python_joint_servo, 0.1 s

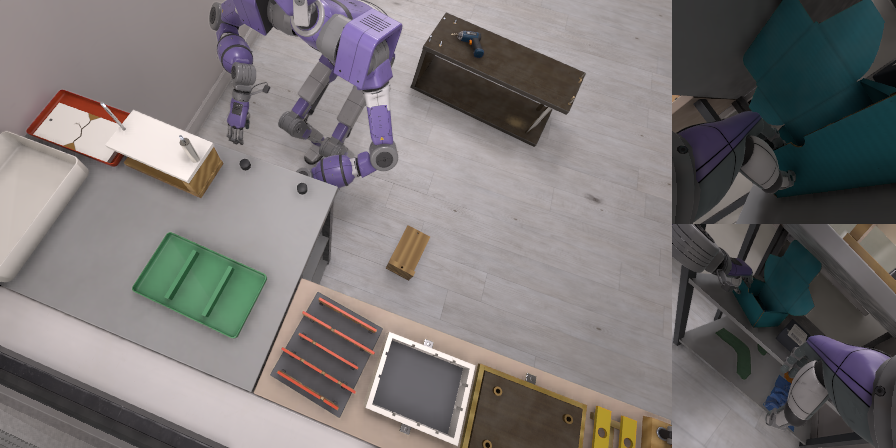R joints 32 53 -35 144 6 -69 40, 381 -153 564, 8 -6 -100, 93 35 5, 60, tips 15 9 125, 21 84 126, 4 84 126, -13 85 122. L joints 57 35 -56 93 -44 -59 97, 593 192 479, 54 13 -83, -80 -20 -56, 18, tips 15 -30 124, 21 -63 125, 4 -65 125, -13 -74 122. Torso joints 175. Base. Camera 843 575 1721, -30 -18 -94, -59 81 3
right.servo_j([0.566, 0.925, -0.612, 2.512, 0.098, -1.208, 0.703])
right.gripper.move(0.060)
right.move_thumb(0.015, 0.009, 0.125)
right.move_index(0.021, 0.084, 0.126)
right.move_middle(0.004, 0.084, 0.126)
right.move_ring(-0.013, 0.085, 0.122)
left.servo_j([0.989, 0.603, -0.983, 1.621, -0.763, -1.023, 1.695])
left.gripper.move(0.018)
left.move_thumb(0.015, -0.030, 0.124)
left.move_index(0.021, -0.063, 0.125)
left.move_middle(0.004, -0.065, 0.125)
left.move_ring(-0.013, -0.074, 0.122)
torso.move(0.175)
base.move(0.000, 0.000, 0.000)

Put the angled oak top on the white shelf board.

right.move_middle(0.004, 0.085, 0.125)
left.servo_j([0.952, 0.596, -0.968, 1.679, -0.741, -1.106, 1.662])
left.gripper.move(0.014)
left.move_thumb(0.015, -0.033, 0.124)
left.move_index(0.021, -0.061, 0.125)
left.move_middle(0.004, -0.062, 0.125)
left.move_ring(-0.013, -0.072, 0.122)
